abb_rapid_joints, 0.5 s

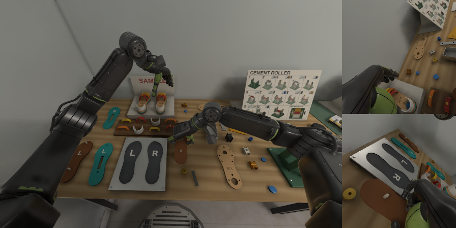R joints 70 40 -79 110 91 -60 -27, 396 -41 59, 0 -1 -100, -2 100 -1, 32, tips 16 14 109, 16 79 109, 6 43 69, -10 41 61, -21 40 55. L joints 77 18 -45 83 61 -91 10, 571 47 251, 0 1 -100, -76 65 0, 96, tips 15 12 123, 21 -106 124, 4 -106 125, -13 -107 122, -28 -104 102. Torso joints 371. Base. Head 1 44. Camera 105 1 543, 71 1 -70, 2 -100 0
T_ROB_R: MoveAbsJ [70.2,39.8,-79.1,109.6,90.7,-59.9,-26.9], vmax, fine, tool0;
T_ROB_R: g_MoveTo 31.8;
T_ROB_R: Set_thumb [15.9,14.5,108.5];
T_ROB_R: Set_index [15.8,79.2,109.0];
T_ROB_R: Set_middle [6.1,43.5,69.1];
T_ROB_R: Set_ring [-9.9,41.5,60.9];
T_ROB_R: Set_little [-21.4,40.1,55.3];
T_ROB_L: MoveAbsJ [77.2,17.9,-45.1,83.4,61.0,-91.4,9.9], vmax, fine, tool0;
T_ROB_L: g_MoveTo 96.0;
T_ROB_L: Set_thumb [15.0,12.0,123.1];
T_ROB_L: Set_index [21.1,-105.7,124.2];
T_ROB_L: Set_middle [4.0,-106.2,125.3];
T_ROB_L: Set_ring [-12.5,-106.9,121.5];
T_ROB_L: Set_little [-28.1,-104.4,102.2];
Set_torso [370.6];
Set_base [0.0,0.0,0.0];
Set_head [1.0,44.2];

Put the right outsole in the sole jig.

T_ROB_R: MoveAbsJ [70.6,24.2,-83.2,112.9,76.0,-59.0,-5.0], vmax, fine, tool0;
T_ROB_R: g_MoveTo 16.4;
T_ROB_R: Set_thumb [16.9,28.0,105.7];
T_ROB_R: Set_index [17.6,66.1,105.0];
T_ROB_R: Set_middle [6.1,43.9,67.1];
T_ROB_R: Set_ring [-10.0,41.6,60.2];
T_ROB_R: Set_little [-21.4,40.1,54.2];
T_ROB_L: MoveAbsJ [77.1,17.9,-45.1,83.4,61.0,-91.4,9.9], vmax, fine, tool0;
